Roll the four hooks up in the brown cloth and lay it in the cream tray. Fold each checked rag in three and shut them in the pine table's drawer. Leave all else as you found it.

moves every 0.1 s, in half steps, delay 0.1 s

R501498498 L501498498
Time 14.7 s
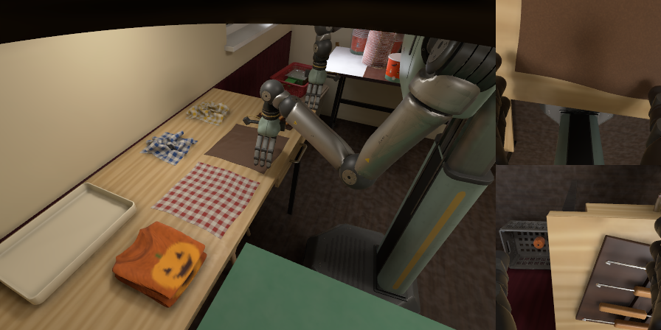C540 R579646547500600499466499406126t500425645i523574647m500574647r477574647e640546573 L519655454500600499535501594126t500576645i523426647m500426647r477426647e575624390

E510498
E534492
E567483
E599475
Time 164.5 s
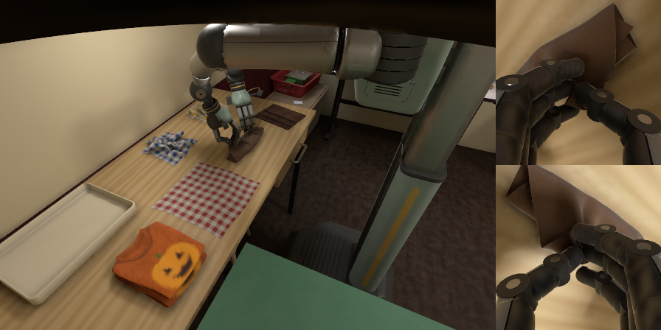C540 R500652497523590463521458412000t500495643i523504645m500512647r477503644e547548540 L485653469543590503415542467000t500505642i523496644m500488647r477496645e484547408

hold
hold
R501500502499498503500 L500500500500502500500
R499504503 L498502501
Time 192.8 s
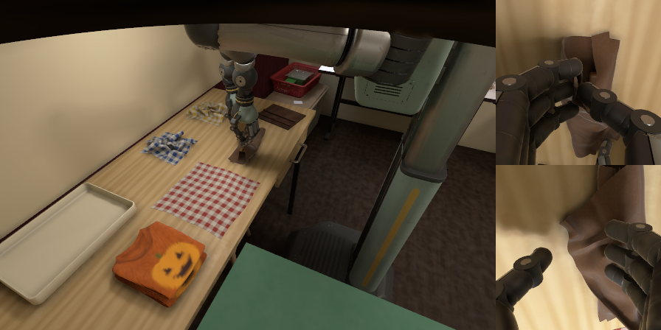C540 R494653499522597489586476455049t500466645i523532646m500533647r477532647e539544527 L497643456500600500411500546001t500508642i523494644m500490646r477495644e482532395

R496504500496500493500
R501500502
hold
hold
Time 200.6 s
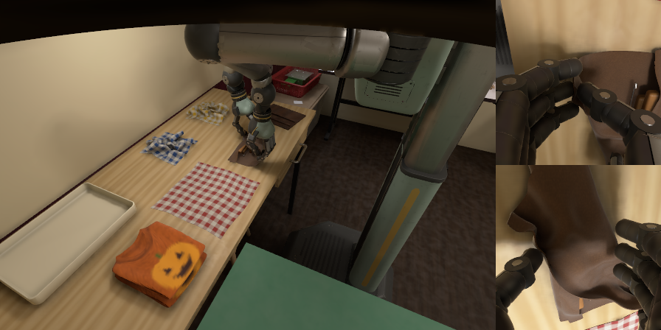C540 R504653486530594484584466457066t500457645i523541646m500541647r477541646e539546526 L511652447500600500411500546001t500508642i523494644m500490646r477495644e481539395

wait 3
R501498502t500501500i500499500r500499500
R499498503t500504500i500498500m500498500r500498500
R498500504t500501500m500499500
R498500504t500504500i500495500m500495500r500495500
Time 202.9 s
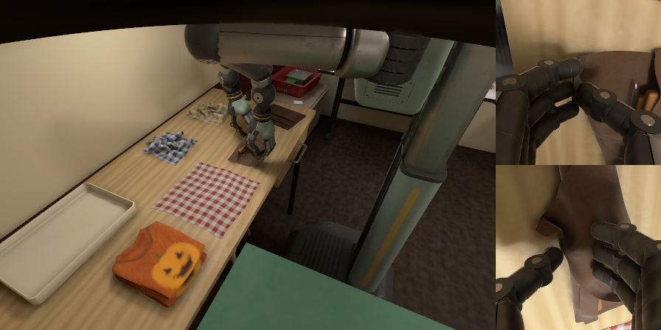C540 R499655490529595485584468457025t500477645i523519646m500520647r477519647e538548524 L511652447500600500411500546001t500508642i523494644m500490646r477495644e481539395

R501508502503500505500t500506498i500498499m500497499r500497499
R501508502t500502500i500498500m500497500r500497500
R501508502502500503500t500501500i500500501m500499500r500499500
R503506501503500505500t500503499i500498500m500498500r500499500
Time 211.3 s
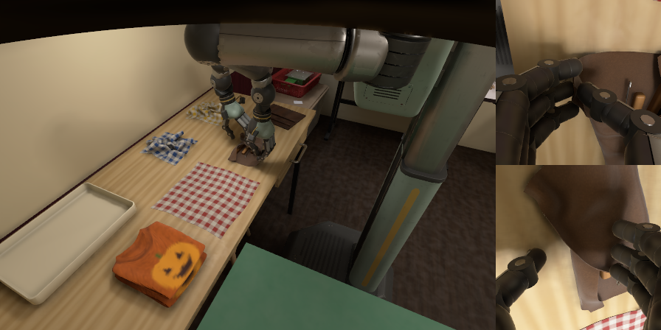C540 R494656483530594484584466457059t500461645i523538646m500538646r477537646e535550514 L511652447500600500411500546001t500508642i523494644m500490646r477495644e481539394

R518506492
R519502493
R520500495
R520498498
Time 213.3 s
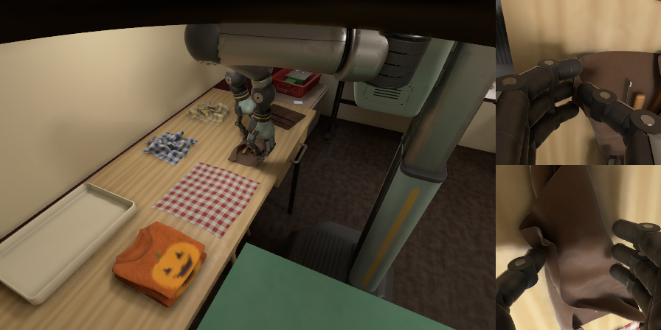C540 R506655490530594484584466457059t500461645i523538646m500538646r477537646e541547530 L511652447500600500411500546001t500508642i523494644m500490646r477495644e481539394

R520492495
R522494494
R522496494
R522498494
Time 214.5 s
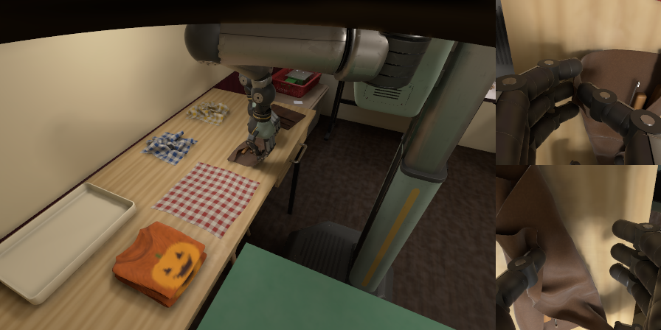C540 R519654486530594484584466457059t500460645i523538646m500538646r477537646e546547538 L511652447500600500411500546001t500508642i523494644m500490646r477495644e481539394

hold
hold
hold
R502490499
R502482499
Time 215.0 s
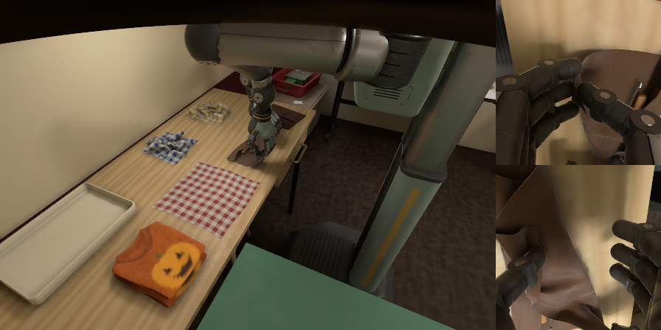C540 R520654485530594484584466457059t500460645i523538646m500538646r477537646e546547539 L511652447500600500411500546001t500508642i523494644m500490646r477495644e481539394

R503478501
R503478501e500482500
R500482500502502503500
R497486502505502509500
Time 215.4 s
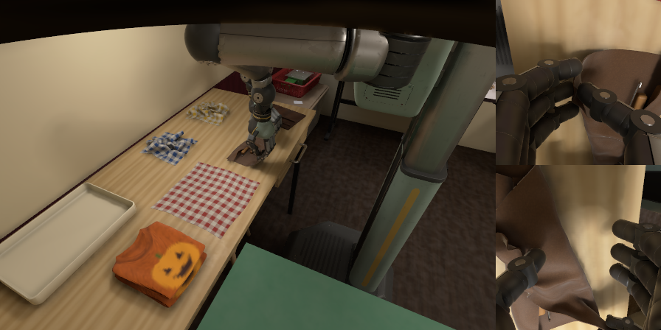C540 R520650485530594484584466457059t500460645i523538646m500538646r477537646e546544539 L511652447499600500411500546001t500508642i523494644m500490646r477495644e481539394

R494488506507500512500
R489490509507500512500
R487492510505500513500
R487492510505500513500
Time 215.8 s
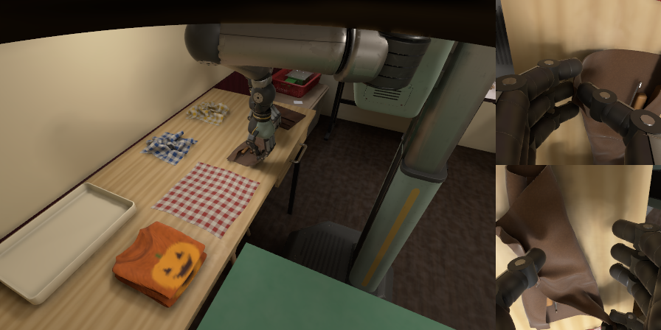C540 R518648487522597489586475455060t500460645i523538646m500538646r477537646e547541540 L511652447499600500411500546001t500508642i523494644m500490646r477495644e481539394

R486492511507500512500
R486492511507500512500
R489494509507498512500
R492494507504500511500
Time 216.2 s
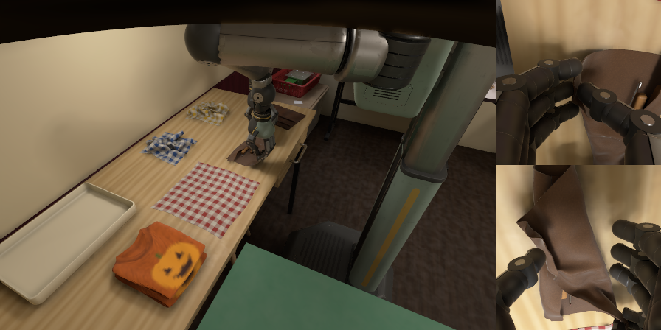C540 R515646489513599493588485454060t500460645i523538646m500538646r477537646e548539542 L511652447500600500411500546001t500508642i523494644m500490646r477495644e481539394

R497496502502500508500
R500498500502500503500
hold
hold
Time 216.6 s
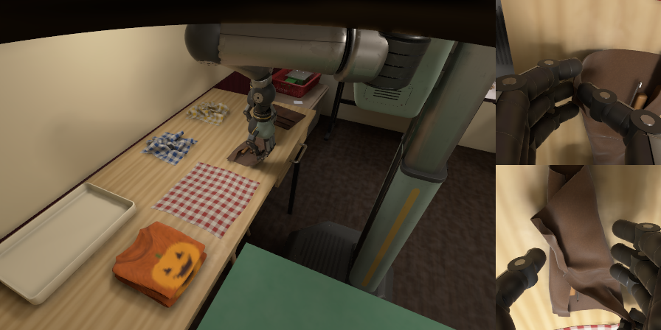C540 R513646490508600496589491454060t500460645i523538646m500538646r477537646e549538542 L511652447499600500411500546001t500508642i523494644m500490646r477495644e481539394

R495502503499500498500t500501500
R491506508498500497500t500504500i500498500m500498500r500498500
R489508509497500495500t500501500i500499500m500499500r500499500
R486508511497500495500t500504500i500495500m500495500r500495500
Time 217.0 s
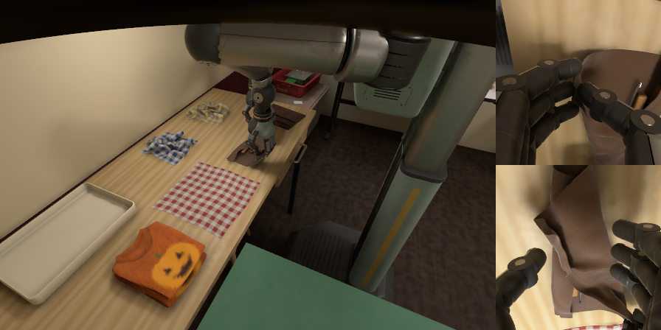C540 R511647491509599495588489454058t500462645i523538646m500537646r477537646e548539541 L511652447499600500411500546001t500508642i523494644m500490646r477495644e481539394

R483508510497500495500t500505500i500495500m500495500r500495500
R484510509497500495500m500495500
R491510508498500497500t500505500i500495500m500495500r500495500
R494510506498500497500t500501500i500499500m500499500r500499500
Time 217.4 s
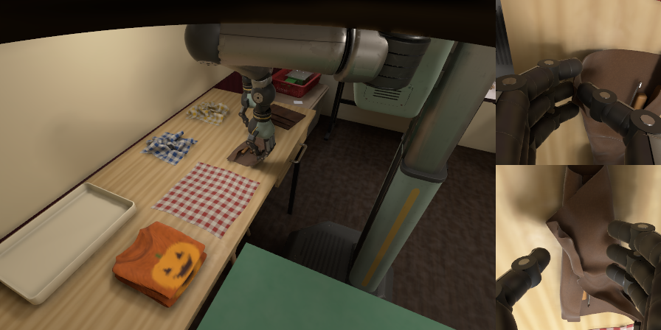C540 R508649493514599492588484455049t500466645i523533646m500532647r477532646e547541540 L511652447500600500411500546001t500508642i523494644m500490646r477495644e481539394

R498512504t500505499i500497500m500497500r500497500
R500516500t500502500
R502516499t500503500
R502516499500500500500t500507499i500496500m500496500r500496500
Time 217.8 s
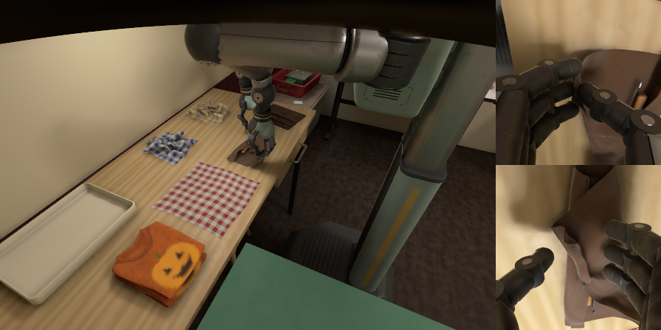C540 R507652494515598492588483455044t500469645i523531646m500530647r477530646e546543539 L511652447499600500411500546001t500508642i523494644m500490646r477495644e481539394

R502516499t500501500i500499500m500499500r500499500
R503516501t500499500
R503514501m500501500r500501500
R502512499t500500501i500499500m500499500r500499500
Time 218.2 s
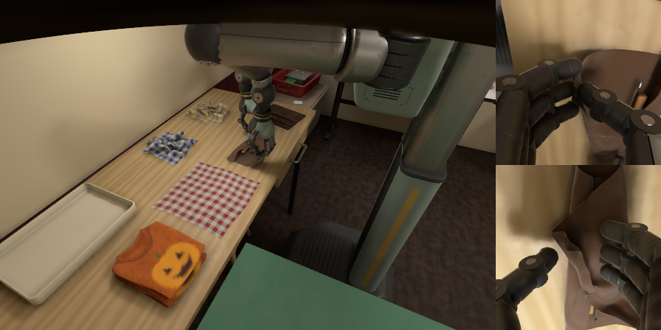C540 R507656494515598491587482455039t500471645i523529646m500528647r477528646e546546538 L511652447500600500411500546001t500508642i523494644m500490646r477495644e481539394

R502506499t500503500
R502502499501500502500t500501500
Rt500501500
R503500501501500502500t500504499i500498500m500498500r500498500
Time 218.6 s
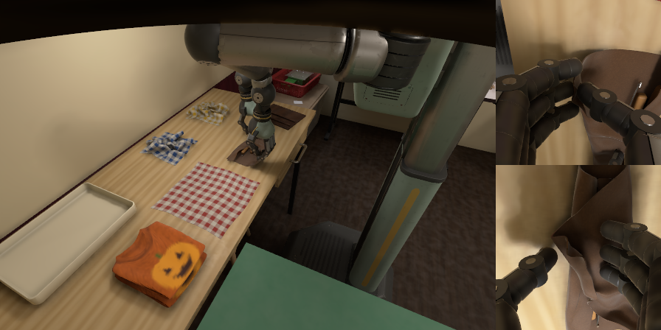C540 R507658494515599492588483455038t500472645i523528646m500527647r477527646e545547538 L511652447500600500411500546001t500508642i523494644m500490646r477495644e481539394

R503500501502500503500t500501500i500499500m500499500r500499500
Rt500504500i500496500m500496500r500496500
R502498499501500502500t500504500i500495500m500495500r500496500
R502498499501500502500t500504500r500496500
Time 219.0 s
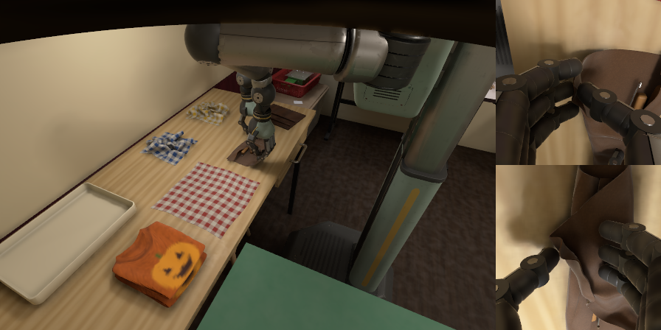C540 R507658494513599493588485455035t500473645i523526646m500526647r477526646e546547538 L511652447500600500411500546001t500508642i523494644m500490646r477495644e481539394

Rt500504500i500495500m500495500r500496500
R502500499501500502500t500502500i500499500m500499500r500499500
Rt500506498i500497499m500497499r500497499
R503500501501500502500t500510497i500495499m500495499r500495499
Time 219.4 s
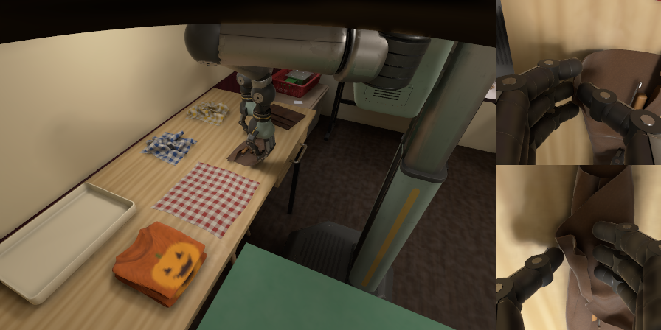C540 R507658494512599494588486454025t500478645i523521646m500521647r477521646e546547538 L511652447500600500411500546001t500508642i523494644m500490646r477495644e481539394

R503500501502500503500t500510497
Ri500496499m500496499r500496499
R502498499501500502500t500506498i500497499m500496499r500496499
R502498499501500502500t500504499i500497499r500496499
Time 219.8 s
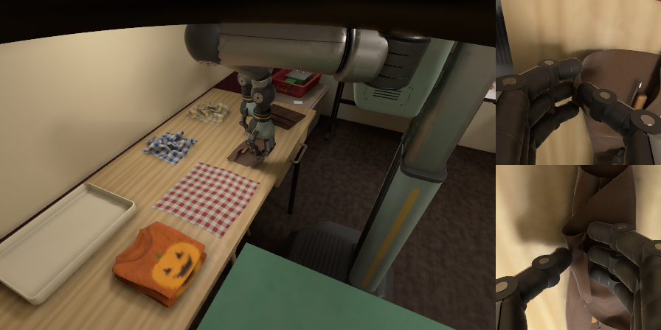C540 R507658494511599495588488454012t500486642i523517645m500516646r477517645e546547538 L511652447500600500411500546001t500508642i523494644m500490646r477495644e481539394

R502500499i500497500m500497500r500497500
R503500501501500502500t500502500r500498500
R503500501502500503500t500502500i500498500m500498500r500498500
Rt500502500i500498500m500498500r500498500
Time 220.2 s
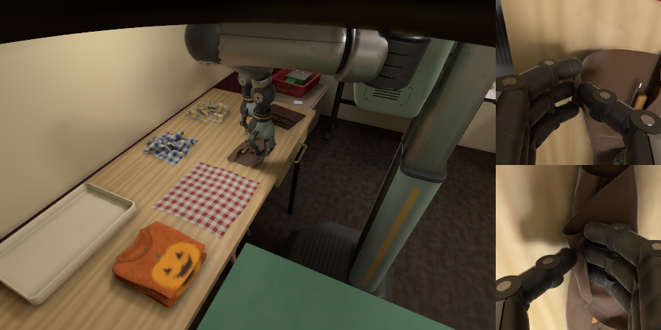C540 R507659494509599495588490454005t500490641i523514645m500513645r477513645e546547539 L511652447500600500411500546001t500508642i523494644m500490646r477495644e481539394

Rt500502500i500498500m500498500r500498500
R502500499501500502500t500502500i500498500m500498500r500498500
Rt500502500i500498500m500498500r500498500
Rt500502500i500498500m500498500r500498500
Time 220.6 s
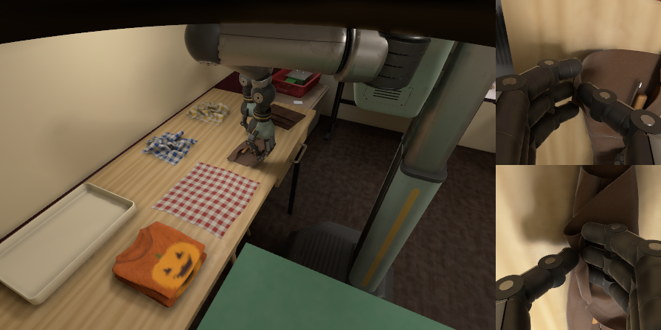C540 R507659494508600496588491454002t500492641i523512645m500511645r477512645e546547539 L511652447500600500411500546001t500508642i523494644m500490646r477495644e481539394

Rt500502500i500498500m500497500r500498500
Rt500503500i500498500m500497499r500498500
Ri500498500m500496499r500498500
Rt500503499i500498500r500498500
Rt500504499i500498500m500495499r500498500
Rr500498500
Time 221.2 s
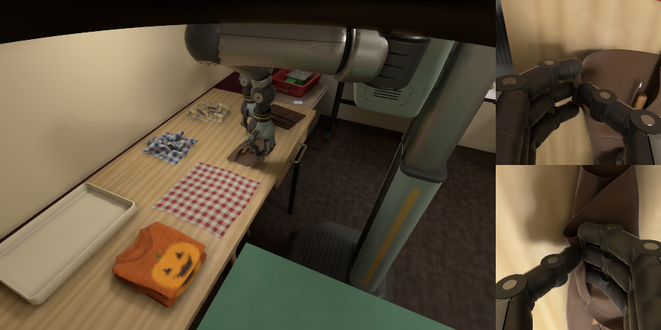C540 R507659494508600496588491454000t500493642i523508645m500511646r477508645e546547539 L511652447500600500411500546001t500508642i523494644m500490646r477495644e481539394

R503498501i500498500
R504492500499500503500t500504499m500494498r500498500
R508486498i500498500
R510482497502500503500t500505498m500493498
R511480496r500499500e498482501
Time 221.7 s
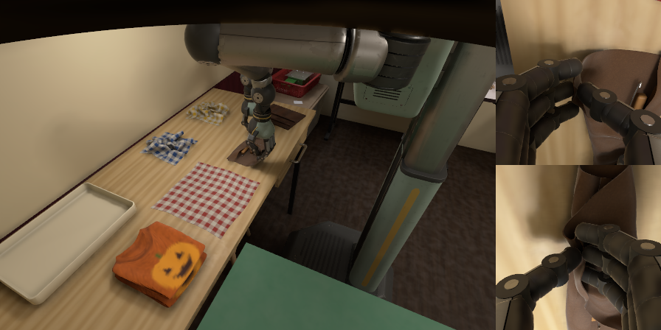C540 R508657494507600496589492454000t500494642i523506645m500511647r477506645e547545540 L511652447500600500411500546001t500508642i523494644m500490646r477495644e481539394

R511478496501500502500i500499500r500499500
R513478495502500503500t500505498
R516480495503500505500
R519480496503500505500r500499500
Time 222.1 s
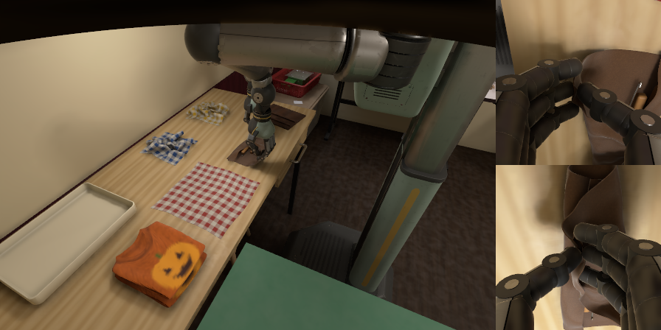C540 R510653493504600498589495454000t500494642i523506645m500511647r477505645e548542541 L511652447500600500411500546001t500508642i523494644m500490646r477495644e481539394

R522480494503500505500i500499500m500492498
R525480492503500505500t500506498
R527482491501500506500
R529484490501500506500m500492497r500499500
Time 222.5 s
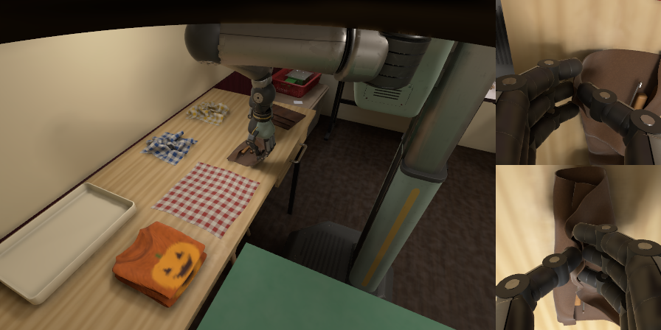C540 R514649492500600500589500454000t500494643i523505645m500511647r477505645e549539543 L511652447500600500411500546001t500508642i523494644m500490646r477495644e481539394

R530486492503500505500i500499499m500491496r500498499
R530490492503500505500t500506497i500498499
R529498490503500505500 L502498499502500503500
R529502490503500505500i500499500m500491497 L503500498503500505500
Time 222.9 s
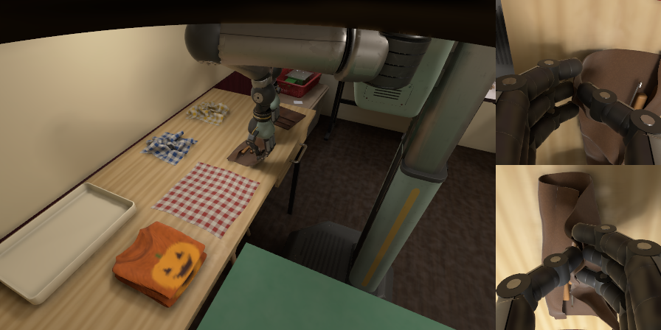C540 R520646490495600502589505454000t500495643i523504644m500511648r477503644e551538545 L511652447499600500411499546001t500508642i523494644m500490646r477495644e481539394

R531504489503500505500 L505500497504500507500
R533506490504500507500 L507500496504500507500
R533510490504500507500 L507502496504500507500
R532510491503500505500 L507502496502500508500
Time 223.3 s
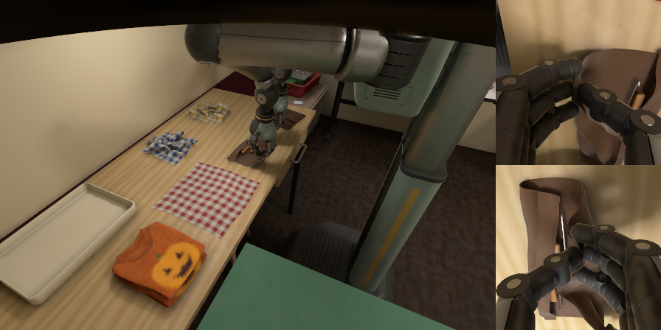C540 R526648488491600504588510454000t500495643i523503644m500511648r477503644e551539545 L511652447495600502411494546001t500508642i523494644m500490646r477495644e481539394

R532508491503500505500 L505502497502500508500
R530508492503500505500e491504489 L505502497503500505500
R525508492501500506500 L505500497503500505500
R518506492501500506500 L504500495504500507500
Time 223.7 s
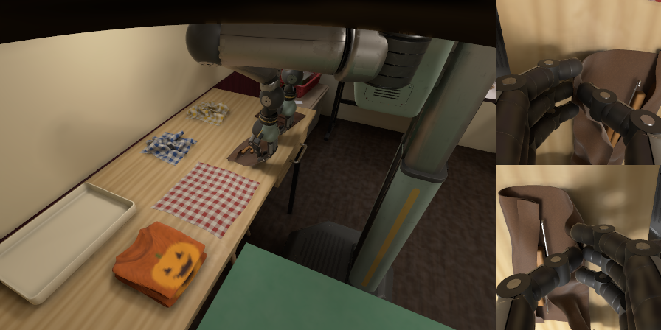C540 R533650486487599507588515454000t500495643i523503644m500511648r477503644e549541543 L512653446490599505412489546001t500508642i523494644m500490646r477495644e481540396

hold
R506500499
hold
R502498499
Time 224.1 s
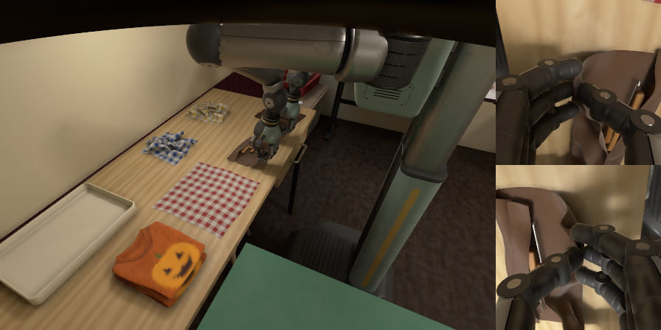C540 R535651485485599507587517454000t500496642i523503644m500511648r477503644e548542542 L513653446487599506412486546001t500508642i523494644m500490646r477495644e481541396

hold
hold
hold
R500500500
hold
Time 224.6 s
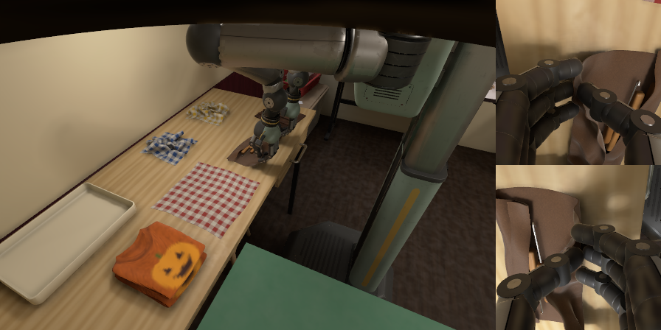C540 R535651485485599507587517454000t500496642i523503644m500511648r477503644e548542542 L513653446487599506412486546001t500508642i523494644m500490646r477495644e481541396

hold
hold
R508502498 L507502496
R515506498 L513504490
R521508497499500498500 L514508485
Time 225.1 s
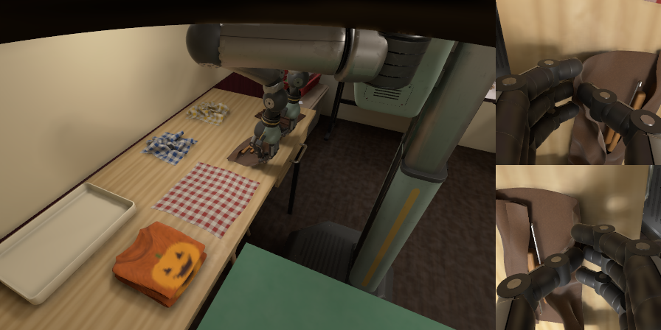C540 R535651485485599507587517454000t500496642i523503644m500511648r477503644e548542542 L513654445487599506412486546001t500508642i523494644m500490646r477495644e481541396

R522510498 L516508484
R524512497499500498500 L518510483
R524512497 L518510483
R523510496499500498500 L519510484
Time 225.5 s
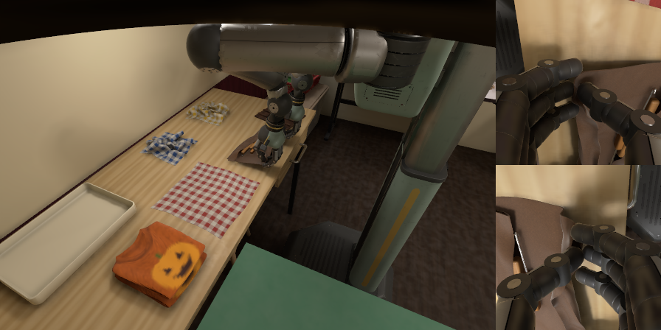C540 R540654485486599507588515454000t500496642i523503644m500511648r477503644e548545542 L517656442487599506412486546001t500508642i523494644m500490646r477495644e481543395

R522510494 L519508484
R520510495501500497500 L519508484
R519510493 L520508486
R519510493500500500500 L521508488
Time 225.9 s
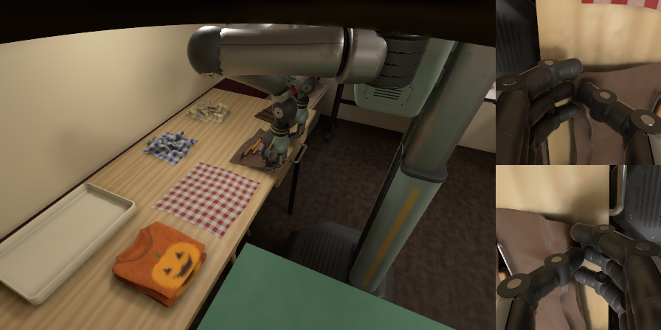C540 R544657484488599507588514454000t500496642i523503644m500511648r477503644e548547542 L520658438487599506412486546001t500508642i523494644m500490646r477495644e481546395

R519510493 L519508489
R519508493 L519508489e501508506
R518508494 L519508489
R516508495m500491496 L516506491
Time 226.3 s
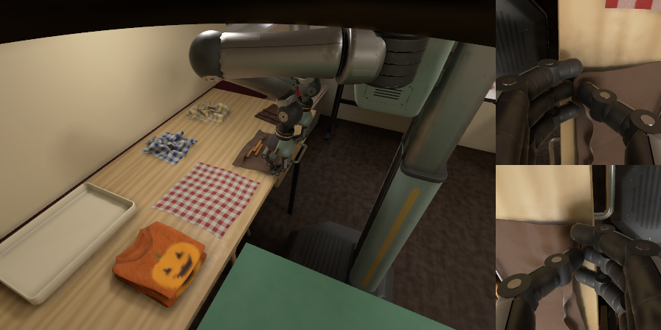C540 R548659483488599506588514454000t500496642i523503644m500511648r477503644e547550540 L524660436487599506412486546001t500508642i523494644m500490646r477495644e482549397

R513506495 L514504492e500520493
L509502495
hold
hold
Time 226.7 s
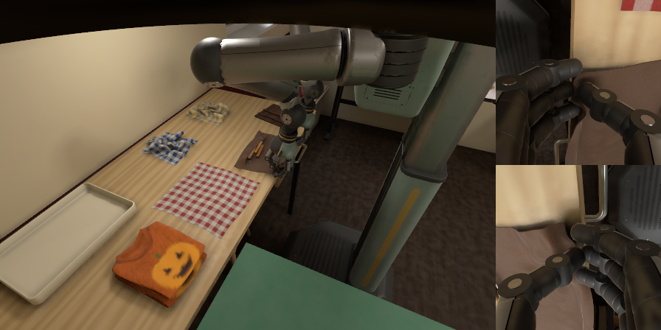C540 R550660482488599506588514454000t500497642i523503644m500509647r477503644e547552539 L526661435487599506412486546001t500508642i523494644m500490646r477495644e482552397

hold
R508500498498500497500 L505498497499500498500
R515500494497500495500t500498501i500503501m500495498r500503501 L509498495497500495500
R519498489497500495500t500497502i500504502m500496499r500504502 L511498496496500493500
R521498488496500493500t500496502m500497499r500503502 L511498496496500493500
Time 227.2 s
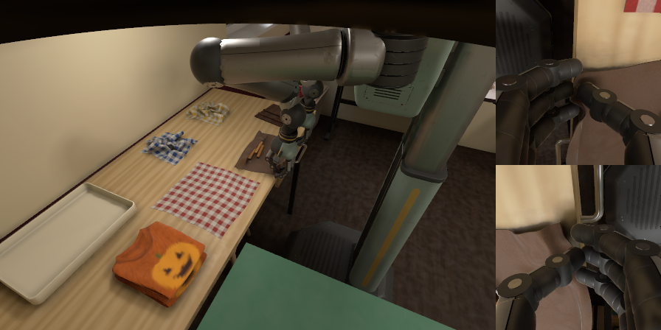C540 R551660481490599505588512454000t500497642i523503644m500509647r477503644e547553540 L527661434489599505412488546001t500508642i523494644m500490646r477495644e482552396

R520498491496500493500i500502501 L511500496496500493500
R518500492496500493500 L510500497496500493500t500496499m500506499
Rt500498501i500501500m500498499r500501500 L507498496t500498500i500499501m500505499r500499501
R505498497498500497500t500497501i500502500m500499499r500502500 L503498498498500497500
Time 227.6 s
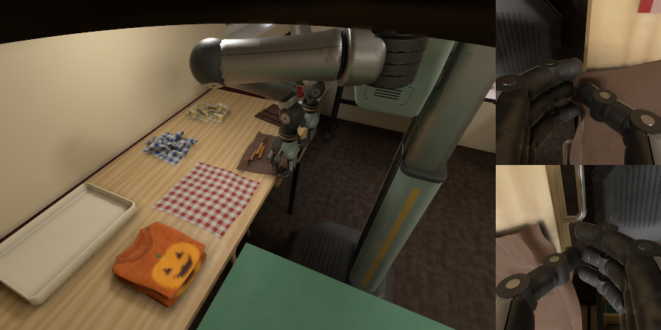C540 R555660479495600502589506454000t500494643i523507646m500509647r477506646e548554541 L529661433494600502411494546001t500508642i523494644m500490646r477495644e482552395

Rt500492501i500506500m500504499r500506500 Lt500501500i500498501m500503499r500497501
R503500501498500497500t500496501i500502500m500501499r500503500 L503498498500500496500t500503501i500496501m500500499r500496501
R503500501t500494501i500505501m500504500r500505501 Lt500509502i500492501m500495500r500491501
R503498498500500496500t500497501i500502501r500502501 L503500498498500497500t500505502i500496501m500498500r500495501
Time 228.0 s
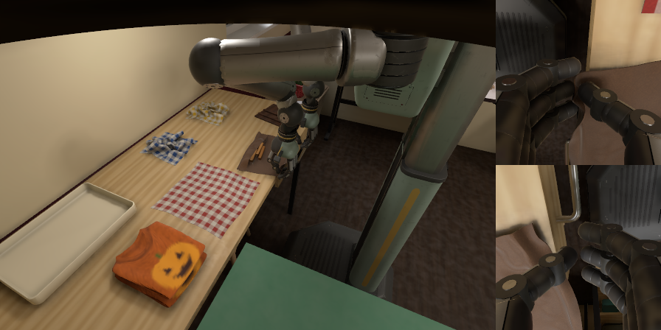C540 R556660479497600501589503454004t500489644i523510646m500510646r477510646e549554542 L529661433497600501411497546001t500509643i523492645m500490646r477493646e481551394

R505498497t500494500i500505500m500505500r500505500 L504500500t500507502i500494501m500495501r500494501
R503498498499500498500t500492500i500507500m500507500r500508500 L504498500499500498500t500507500i500493500m500493500r500493500
R503492498r500507500e499488503 L506490499499500498500t500506500m500494500r500494500
R503482498i500505500 L505482497
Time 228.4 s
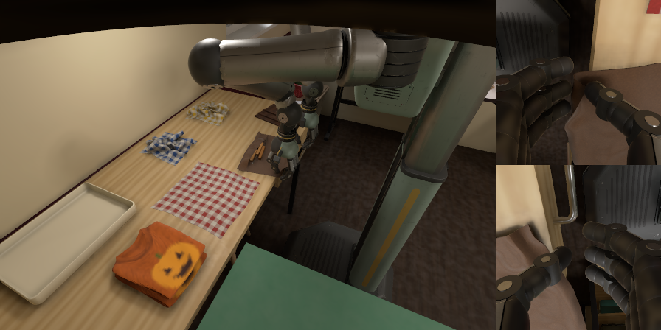C540 R556660478500600500589501454013t500484645i523514646m500514646r477514646e549553542 L530661433499600500411499546013t500516645i523485647m500485647r477485647e481551393

R505472497 L506472499
R505466497m500501500 L506466499
R503466498 L504466500t500501500
R503470498 L503472501i500501500
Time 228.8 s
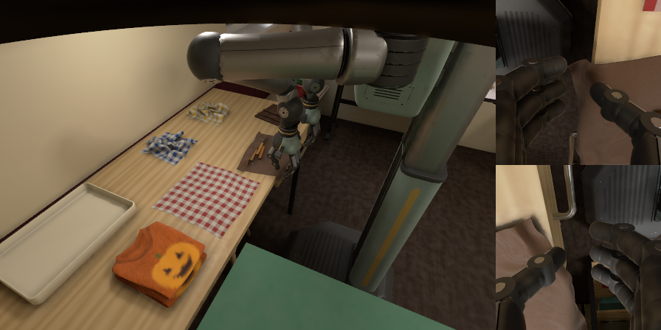C540 R557654478500600500589500454022t500479645i523519646m500519646r477519647e548547542 L531655432499600500411500546021t500520645i523481646m500481646r477481646e481546393

R496480500 L499480505
R486486504 L491484512t500499500m500501500
R471490510t500501500i500499500m500499500r500499500 L479488519
R461490513 L470492527r500501500
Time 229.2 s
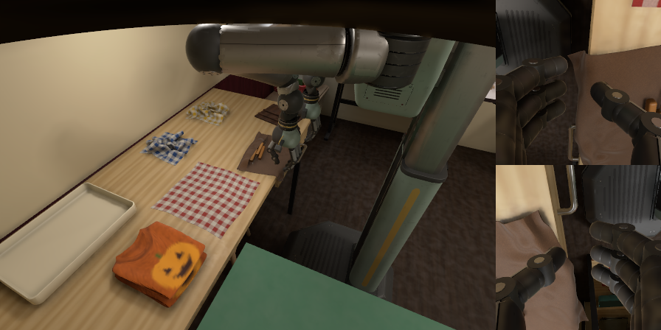C540 R555650479500600500589500454022t500479645i523519646m500519646r477519647e549544543 L529651434500600500411500546021t500520645i523482646m500482646r477481647e481543393

R449490516t500503500r500498500 L460490535t500497499m500501500
R440492521t500501500i500499500m500499500r500499500 L453490539t500499500e501482502
R435492524t500502500m500499500r500498500e510478513 L450492541t500498500e502480508
R431492525t500501500i500499500r500499500 L448492545t500495499i500502500m500502500r500502500
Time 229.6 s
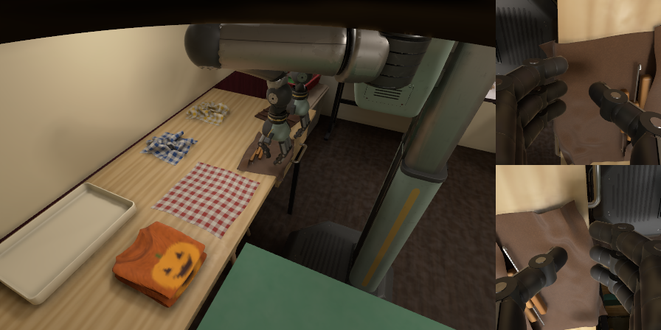C540 R545648482500600500589500454019t500481645i523518646m500518646r477518647e551542545 L521649441500600500411500546018t500519644i523482646m500482646r477482646e481540393

R428492524500500500500 L446492546t500501500i500499500m500499500r500499500
R433494523i500499500m500499500 L449494544t500497499i500501500m500502500r500502500
R436494521 L450494541t500502500m500501500r500501500
R442494520i500499500m500499500r500499500 L454494536t500500501
